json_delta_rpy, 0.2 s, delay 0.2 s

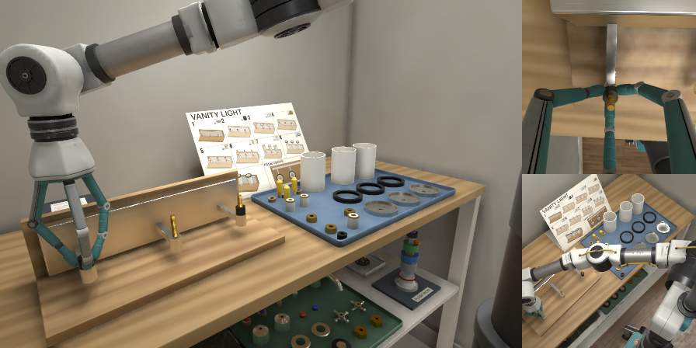R 570 222 87, 0 0 -100, -62 -79 0, 16, tips 0 -12 199, 12 10 199, -12 9 199. Base. Camera 36 349 369, 66 -69 -30, -73 -68 -3

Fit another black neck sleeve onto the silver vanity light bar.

{"arm": {"position": {"x": 0.2, "y": 0.2, "z": 2.1}, "grip": 0.14, "thumb": {"thumb_x": 0.0, "thumb_y": -4.4, "thumb_z": 0.2}, "index": {"index_x": 3.4, "index_y": 1.5, "index_z": 0.4}, "middle": {"middle_x": -3.5, "middle_y": 1.4, "middle_z": 0.4}}}
